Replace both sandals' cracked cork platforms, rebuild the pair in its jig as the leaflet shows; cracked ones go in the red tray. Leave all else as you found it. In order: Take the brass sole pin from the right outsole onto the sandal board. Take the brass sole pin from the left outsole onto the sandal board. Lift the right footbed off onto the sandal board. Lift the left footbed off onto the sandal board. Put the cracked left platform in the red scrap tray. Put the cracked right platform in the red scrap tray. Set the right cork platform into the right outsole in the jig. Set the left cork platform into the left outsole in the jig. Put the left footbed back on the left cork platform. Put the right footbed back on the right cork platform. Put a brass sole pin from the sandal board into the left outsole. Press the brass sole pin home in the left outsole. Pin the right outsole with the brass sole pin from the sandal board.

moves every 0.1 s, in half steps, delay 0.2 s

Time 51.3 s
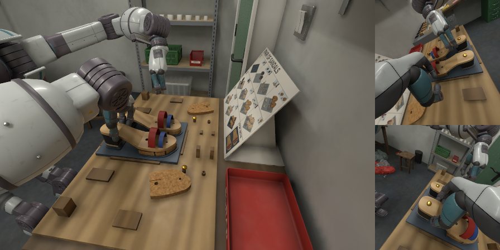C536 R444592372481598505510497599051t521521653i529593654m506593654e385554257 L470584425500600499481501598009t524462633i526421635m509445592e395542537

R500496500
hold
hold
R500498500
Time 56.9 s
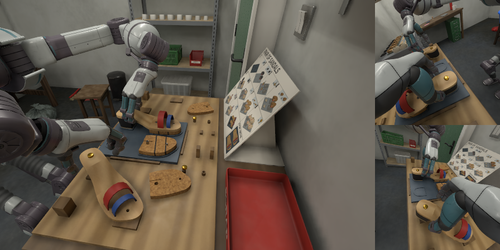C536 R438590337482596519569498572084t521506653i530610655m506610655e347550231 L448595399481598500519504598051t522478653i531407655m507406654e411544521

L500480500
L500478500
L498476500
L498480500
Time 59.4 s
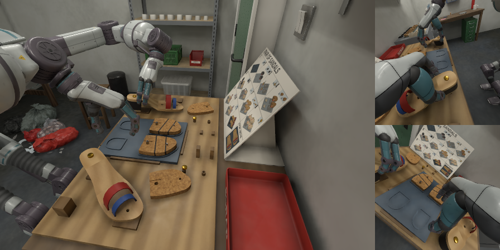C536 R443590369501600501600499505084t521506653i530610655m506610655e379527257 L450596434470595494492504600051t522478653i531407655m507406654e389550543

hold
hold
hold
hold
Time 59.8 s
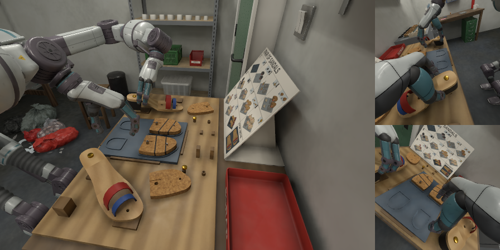C536 R443590369501600501600499505084t521506653i530610655m506610655e379527257 L450595433470595494492503600051t523478653i531407655m506407655e389549543

Rt506503501i500504500
Rt537522500i502519497m500512501
Rt564553485i505546483m500539497
Rt562580463i506550476m500564482
Rt524590446i505538476m501556477
Rt487571453i503518485m501532480
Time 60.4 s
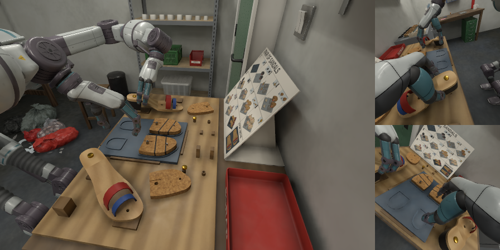C536 R443590369501600501600499505082t561528652i532633650m506627656e379527257 L450595433470595494492503600051t523478653i531407655m506407655e389549543

Rt477538475i502510491m500513489
Rt488510495i501503497m500503497
Rt495497507i501492507m500472518
Rt491487516i503484514m500402519
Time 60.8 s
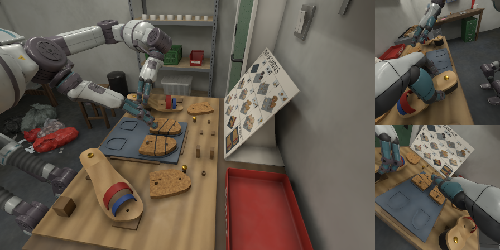C536 R443590369501600501600499505036t581622595i537672625m506684632e379527257 L450595433470595494492503600051t523478653i531407655m506407655e389549543

Rt480480519i503469522m501372470
Rt473479514i502474516m502407428
Rt478485509m501466436
Rt488496499i500492503
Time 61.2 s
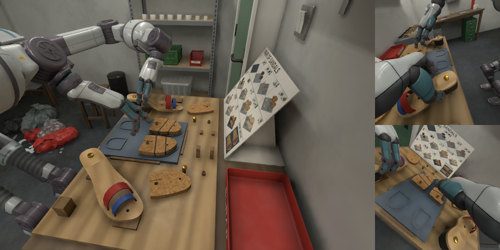C536 R443590369501600501600499505000t567612611i540656639m507583646e379527257 L450595433470595494492503600051t523478653i531407655m506407655e389549543

Rt497497499m500500493
Rt500497500m500500497
Rt500496501 L500500500t503474495i499517497m500510498
L500502500t500499500i500501500m500501500
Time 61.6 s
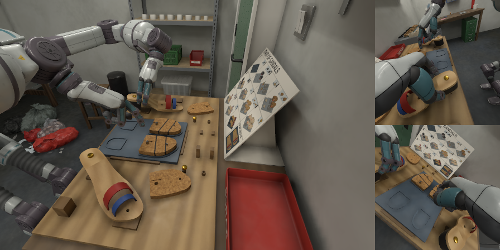C536 R443590369501600501600499505000t545600616i540637649m508549582e379527257 L450595433470595494492503600051t523478653i531407655m506407655e389549543

Rt499499500 Lt500501500i500499500m500499500
L500502500
Lt500499500i500499500m500499500
Lt500500499m500499500
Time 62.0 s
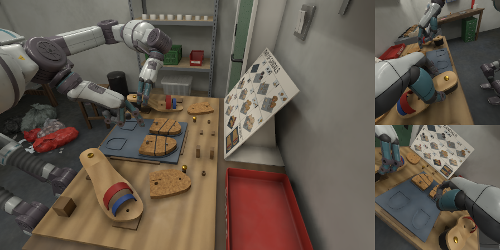C536 R443590369501600501600499505000t545596617i540636649m508550580e379527257 L450596433470595494492503600055t523481654i530406655m506406655e389549543

L500500502500502498500t500503500i500496500m500495500
Lt499507499i500491499m500492499
L500498500500500500500t499508500i500489500m500490500
L502494500t499508500i499490500m500490500
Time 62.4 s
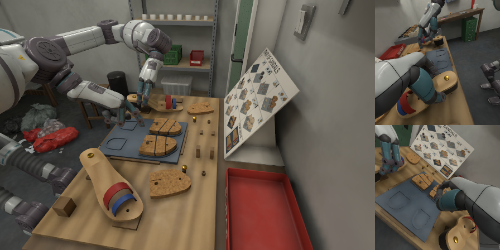C536 R443590369501600501600499505000t544596617i540636649m508550580e379527257 L450596434471595494493504600059t523482653i530403655m506403655e389549543

L506486499500500500500t499508500i499491500m500490500
L509476496t500508500i500492500m500491500
L515468485500504498500i500495500m500495500
L524466467501506494500i500499500m500499500
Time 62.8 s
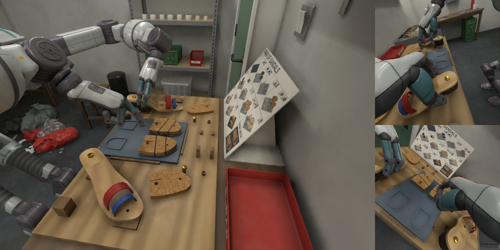C536 R443590369501600501600499505000t544596617i540636649m508550580e379527257 L450595434471596494493504600082t521492653i530390655m506390655e389549543

R491502506 L534476445502508489500i500501500e549478458
R473504517501502496500 L541488425504510487500e561474446
R460508534500504492500 L544504410503514483500e567478436
R459510553500504488500 L547514404501514482500e570486430
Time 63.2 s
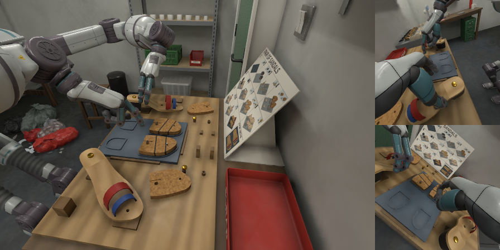C536 R442590369501600501600499505000t544596617i540636649m508550580e379526257 L455589428474597496496504600091t522498653i530386655m506386655e395546538

R472518566500504488500 L547528404501514482500e568494428
R494522576501504486500 L546534410501514482500e562498431
R518530572501504486500 L540540423499512484500
R538532560499504486500 L531540439499510486500
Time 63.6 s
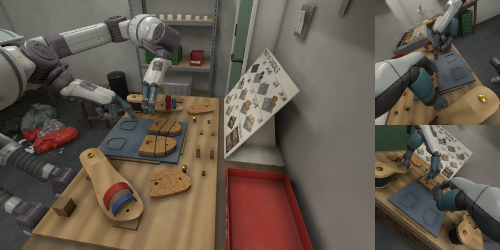C536 R435592378508600501600492502000t544596617i540636649m508550580e385525264 L465591409485599499506502600091t522498653i530386655m506386655e409543524

R549530542500504488500e543518553 L519530460500508490500
R552528525500504490500e528516531 L508516480499504494500
R539518511500502492500
R519508505
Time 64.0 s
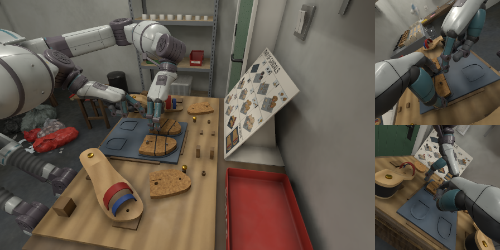C536 R442598391517599500598483499000t544596617i540636649m508550580e396528277 L471598396494600501514500599091t522498653i530386655m506386655e418544513

hold
hold
hold
L500508500
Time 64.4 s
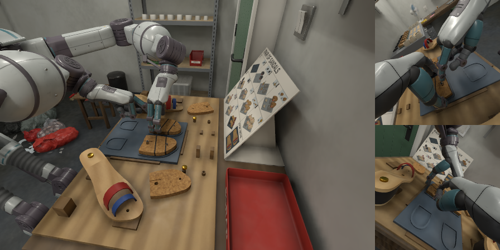C536 R447600392521598500598479498000t544596617i540636649m508550580e399530279 L472599396495600500514501599091t522498653i530386655m506386655e418545513

L500518500
L498526500
L498526500
hold
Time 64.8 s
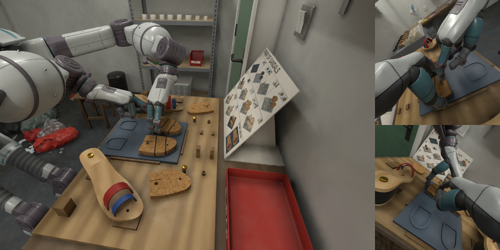C536 R447600392521598500598479498000t544596617i540636649m508550580e398530279 L472601396495600500514501599091t522498653i530386655m506386655e418545513

L500508498
L500504498
Lm499498500
hold
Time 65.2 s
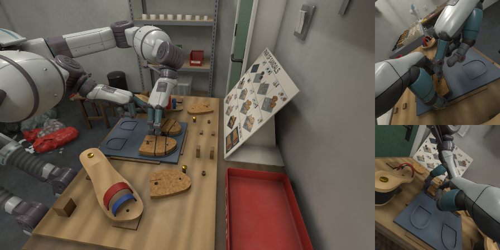C536 R447600392521598500598479499000t544596617i540636649m508550580e398530279 L472604396495600499514501599090t522498653i530386655m506388655e418547513

R502502500 Lt500497500i500502500m500502500
R506504499 Lt500494500i500504500m500505500
R508506499 Lt500494500i500505500
R508506499 Lt500494500i500505500m500505500
R508506499502500500500 Lt499499500i500505500m500499500
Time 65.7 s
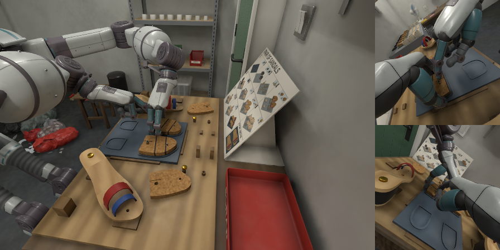C536 R447601392521598500598479498000t544596617i540636649m508550580e399530279 L472604396495600499514501599084t522494653i530389655m506391655e418547513

R510508498 Li500505500m500499500
R510508498 Lt500490500i500505500m500504499
R508508500 Lt502473499i500514500m500509499
R508506500 Lt503458494i500524498m500514498
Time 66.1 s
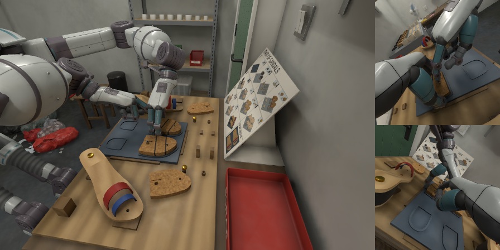C536 R449602392521598501598479498000t544596617i540636649m508550580e399531279 L472604396495600500514501599081t521494653i530393655m506391654e418547513

Lt503456493i499527497m500515498
Li499528497m500517498
hold
hold
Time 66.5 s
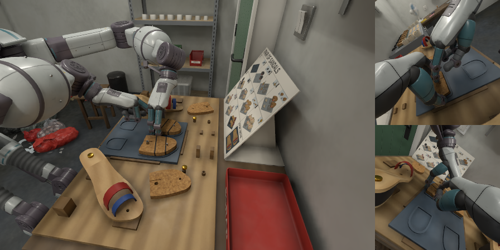C536 R450603392521598501598479498000t544596617i540636649m508550580e399532279 L472604396495600500514501599077t522490653i530394655m506392654e418547513

Lt503457492
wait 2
R500502500
R500506500498500498500
R500510500
R500512500
R500514500e502504502
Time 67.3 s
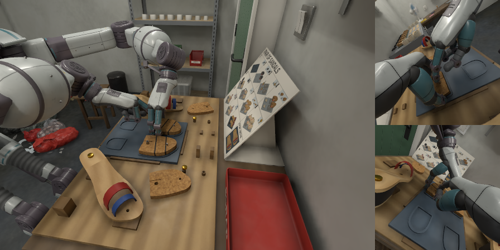C536 R450604392521598501598479498000t544596617i540636649m508550580e399533279 L472604396495600500514501599077t522491653i530394655m506392654e418547513

R500516500e503502504 L500500500
R500514500i499499501 L500496500e500488498
L500492500e500486498
Ri500497502 L500488498
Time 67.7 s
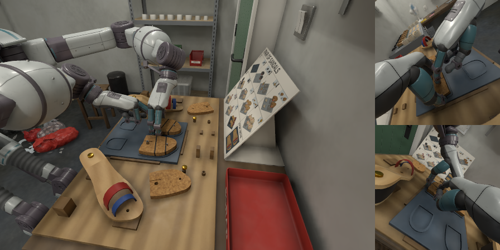C536 R450606392522597500597478498000t544596617i540638648m508550580e400533280 L472604396495600500514501599077t522491653i530394655m505392654e418547513

Ri500496502 L500486500
Ri500494502 L500480500
Ri500495502 L500480500
Ri500495502 L500484500
